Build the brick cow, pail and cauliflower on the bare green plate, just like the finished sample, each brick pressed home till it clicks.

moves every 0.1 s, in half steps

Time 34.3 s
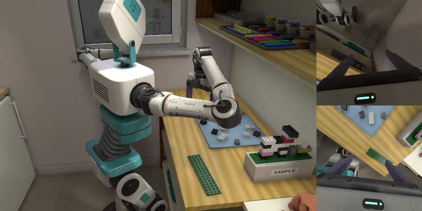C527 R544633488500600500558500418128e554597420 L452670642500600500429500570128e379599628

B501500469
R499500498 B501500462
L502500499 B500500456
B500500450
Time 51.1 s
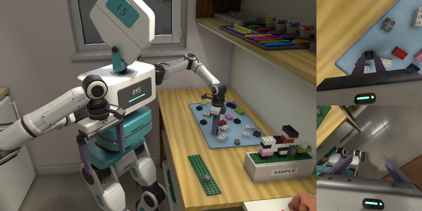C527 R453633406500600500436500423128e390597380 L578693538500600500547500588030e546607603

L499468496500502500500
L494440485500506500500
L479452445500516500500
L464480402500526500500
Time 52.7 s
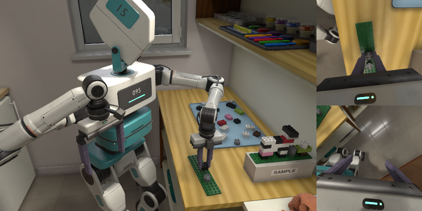C527 R453633406500600500436500423128e390597380 L547688458500600501598500521030e569616531

L493518481e493514483
Le498508499
hold
hold
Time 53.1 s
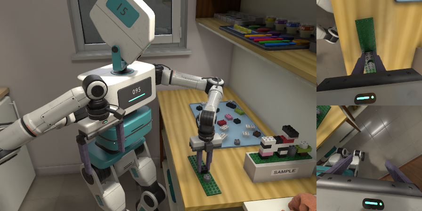C527 R453633406500600500436500423128e390597380 L547690457500600500598500521030e569618529

L500504500
L501508502
hold
hold
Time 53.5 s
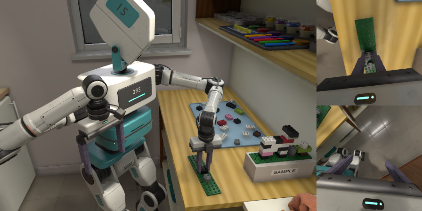C527 R453633406500600500436500423128e390597380 L547691457500600500598500521030e569618529

hold
L498508499
L497516497
L499522498
L501530502502500501500
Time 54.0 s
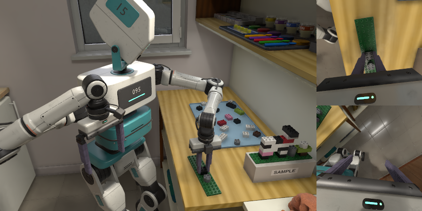C527 R453633407500600500436500423128e390597380 L547692457500600500598500521031e568619528

L503528503
hold
hold
hold
L502516501
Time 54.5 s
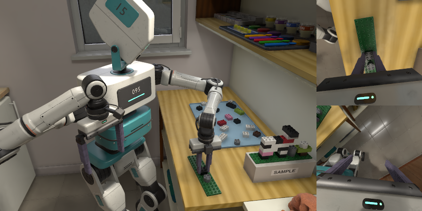C527 R453633407500600500436500423128e390597380 L547692457500600500598500520030e568619528

L502504501500500500520
L501502502
hold
hold
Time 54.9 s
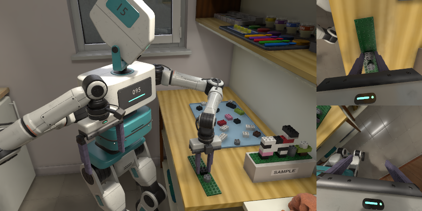C527 R453633406500600500436500423128e390597380 L547692457500600500598500521050e568619529

hold
hold
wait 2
L506478521500496500500
L510458547500490500500
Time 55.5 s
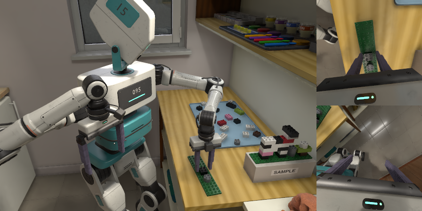C527 R453633406500600500436500423128e390597380 L547689460500600500597500523050e569618530

L516468583500472500500
L520488615501454502500
L521496627501440502500
L521496629500432500500
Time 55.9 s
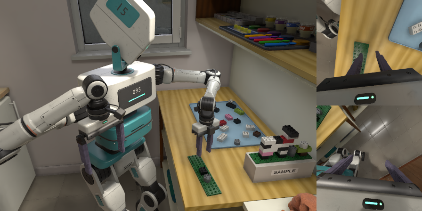C527 R453633406500600500436500423128e390597380 L552686485500600499582500557050e570616555

L522496631502430499500
L522496631502432501500
L522496631502432501500
L521496629502430501500
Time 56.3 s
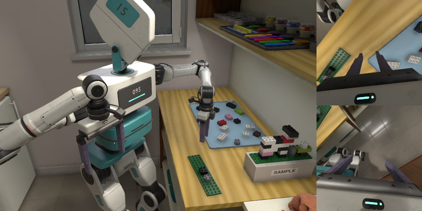C527 R453633406500600500436500423128e390597380 L557685514500600500541500591050e560611586

L521496629501430502500
L523496628500432500500
L523496628502432499500e393470590
L523496628502432499500
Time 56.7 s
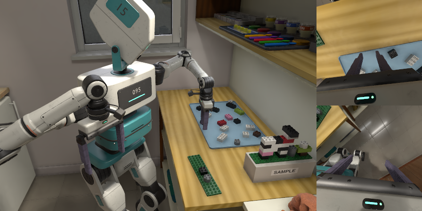C527 R453633406500600500436500423128e390597380 L562684543500600499489501599050e537604610

L521496621502438499500
L516498609502446501500
L513512581502464499500
L509522551502482499500
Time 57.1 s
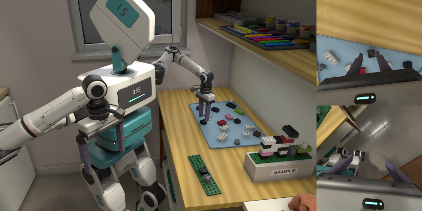C527 R453633406500600500436500423128e390597380 L565685564500600500455500590050e518598619

L506516523
Le500506500
hold
hold
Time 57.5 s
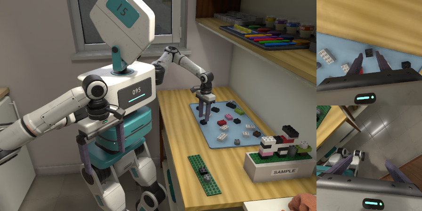C527 R453633406500600500436500423128e390597380 L566686565500600500454500589050e517599619

L500518500
L500534500500500500470
L500530500
L500520500
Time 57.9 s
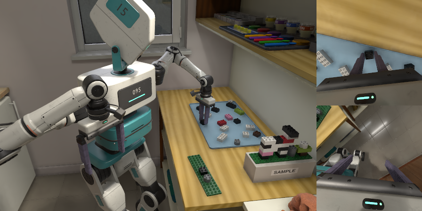C527 R453633406500600500436500423128e390597380 L566692565500600500454500589031e519599618

L500510500
hold
hold
L498474494500498500500
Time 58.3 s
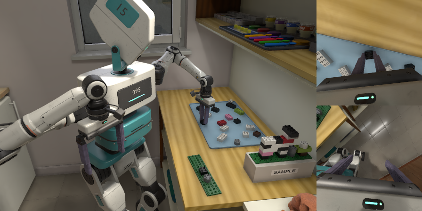C527 R453633406500600500436500423128e390597380 L566691565500600500454500589030e519599618

L495444481500492500500
L484452438500476500500e527514491
L472480394500460500500e571524473
L469498374500450500500e600524455
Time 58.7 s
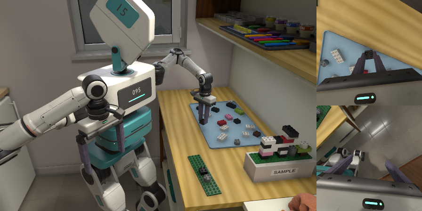C527 R453633406500600500436500423128e390597380 L562683549501600501435500576030e526601616

L466504372499446502500e612528438
L466504372498442501500
L468504372498442501500
L466504372498442501500
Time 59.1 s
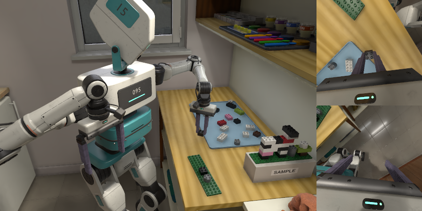C527 R453633406500600500436500423128e390597380 L554684520500600501409499542030e551608598

L466504372500440500500
L466504370499442498500e576526362
L466504372498444499500e556518357
L469504380498446501500
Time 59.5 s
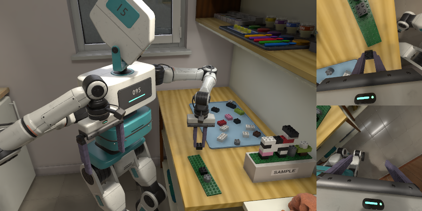C527 R453633406500600500436500423128e390597380 L547685492500600501400500500030e568614567

L472506392498452501500
L479516421498470501500
L487524452498486499500
L494518479498494499500
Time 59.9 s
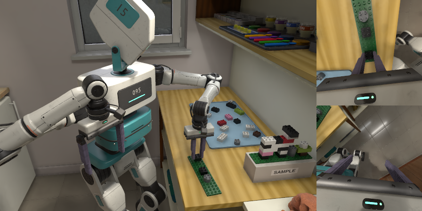C527 R453633406500600500436500423128e390597380 L543689477500600501402500480030e570619546

L498506494498498501500
hold
hold
L500502500
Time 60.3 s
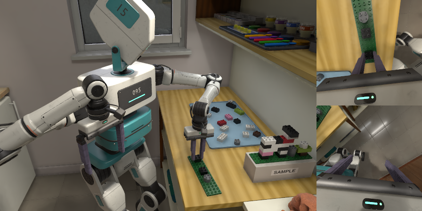C527 R453633406500600500436500423128e390597380 L543689476500600500402500479030e570619546

L500504500
L500504500
hold
hold
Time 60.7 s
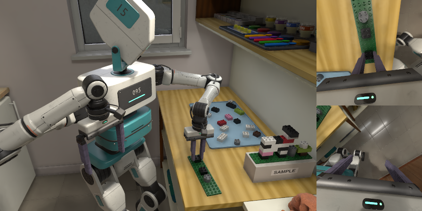C527 R453633406500600500436500423128e390597380 L543690476500600500402500479030e570620546

L499508498
L499516496
L500522500
L501524504502500501500
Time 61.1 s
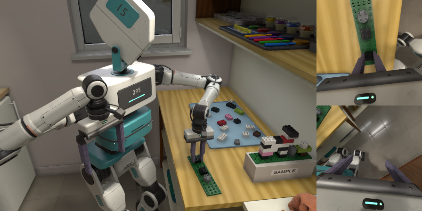C527 R453633406500600500436500423128e390597380 L542693476500600500402500479030e570621546

L501520504
hold
hold
L501510504
L501504504500500500520
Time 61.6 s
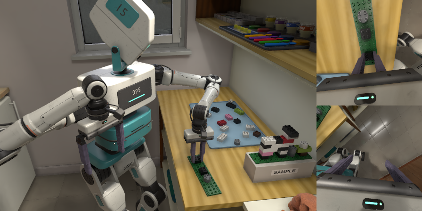C527 R453633406500600500436500423128e390597380 L542693476500600500402500479030e570621546

hold
hold
L501502502
hold
hold
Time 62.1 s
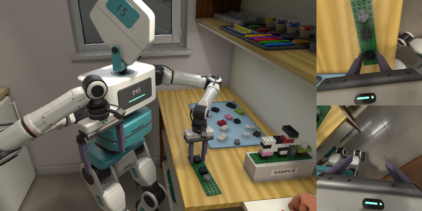C527 R453633406500600500436500423128e390597380 L543693476500600500402500479050e570621546

L505466503
L515436509500498500500
L554450531500494500500
L593480556501490502500
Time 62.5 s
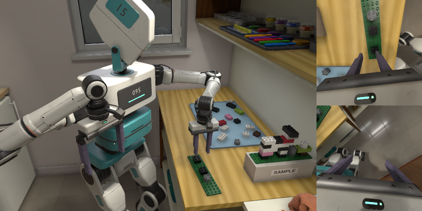C527 R453633406500600500436500423128e390597380 L551683481500600500403500476050e571617551

L612494566501486502500
L615498567502486499500
L613500568501486498500e484484564
L613502568499484498500e485484552
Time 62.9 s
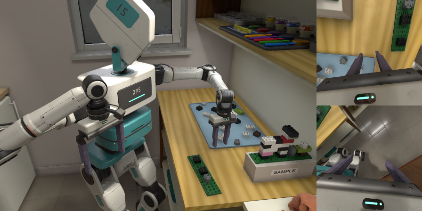C527 R453633406500600500436500423128e390597380 L577683496499600500406500465050e567613569

L615500567499484498500e486490541
L615500567500484500500e490494525
L615500567501484498500
L613502568501486498500
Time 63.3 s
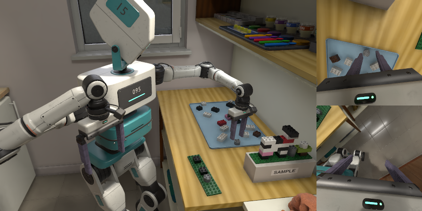C527 R453633406500600500436500423128e390596380 L602683511499600500411499454050e565612576

L612502566499486498500
L612500564499486498500
L607500561501486498500
L597504553501488498500
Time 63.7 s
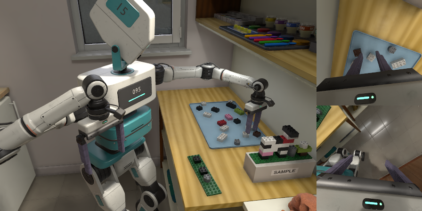C527 R453633406500600500436500423128e390597380 L626683526499600500417499445050e566612572

L570514539501492498500
L543522524
L521518509
hold
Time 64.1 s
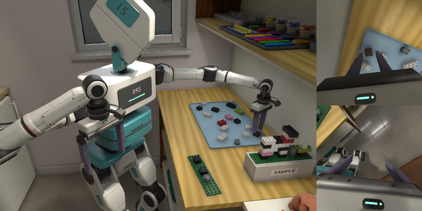C527 R453633406500600500436500423128e390596380 L635687530499600500418499443050e569614565

L501500498
hold
L501502498499498498493
L501516498
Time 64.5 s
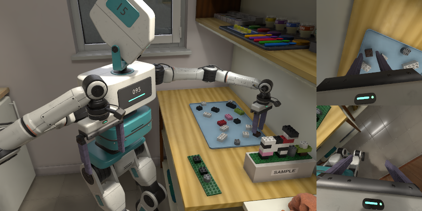C527 R453633406500600500436500423128e390596380 L635687530500600500418500442050e568614565

L504530499500498500470
L504532499
L502524499
L500526500
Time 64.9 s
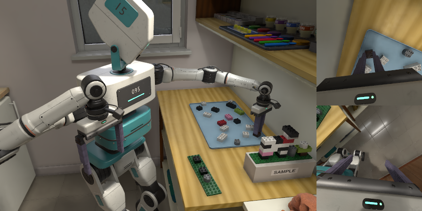C527 R453633406500600500436500423128e390596380 L635690530501600500419500442025e569615564

hold
L501526502501500502493
L501526502501500502504
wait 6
L500512500
